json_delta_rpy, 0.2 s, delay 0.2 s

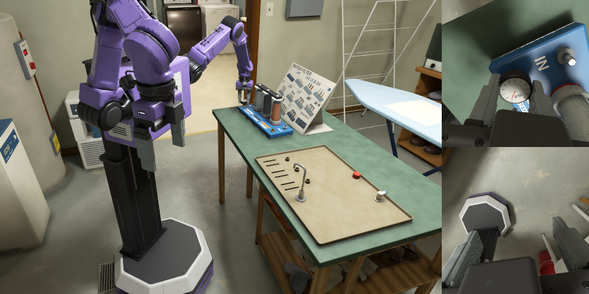R 419 -381 417, 0 0 -100, 0 -100 0, 94. L 144 737 74, 1 -1 -100, 98 20 1, 40. Base. Camera 755 -787 736, -39 77 -51, 89 45 -1

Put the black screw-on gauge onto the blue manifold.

{"right": {"position": {"x": -0.3, "y": 0.4, "z": 0.2}}, "left": {"position": {"x": -0.1, "y": 0.5, "z": -0.2}, "rotation": {"roll": -0.3, "pitch": 0.0, "yaw": -23.6}, "grip": 0.32}}
